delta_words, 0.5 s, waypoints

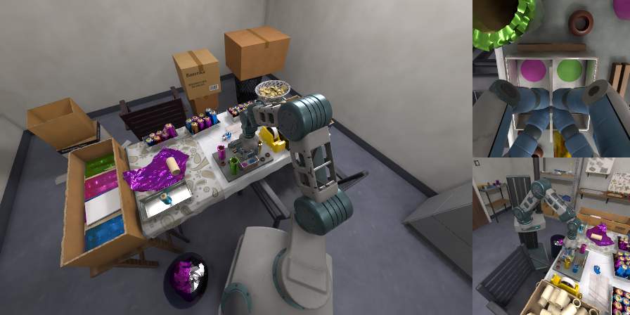R 58 687 513, 0 100 0, 26 0 96, 6, tips 0 -13 156, 12 0 156, 0 13 156, -13 0 156. Base. Head 19 54. Camera 765, 0 81 59, 100 0 0

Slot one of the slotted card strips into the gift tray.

R down 9 tipaway 0 open 1t500499500i501500500m500501500r499500500 B500500500
